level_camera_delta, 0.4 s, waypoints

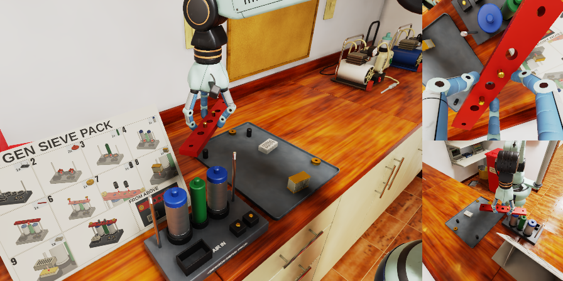R -14 319 576, -2 100 2, -93 -3 35, 55, tips 0 -31 146, 31 22 149, -31 22 149. Base. Camera 570, -1 55 83, 100 2 0

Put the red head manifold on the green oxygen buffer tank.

R463495411501551503485t500514495i493491497m507490498 B500500500
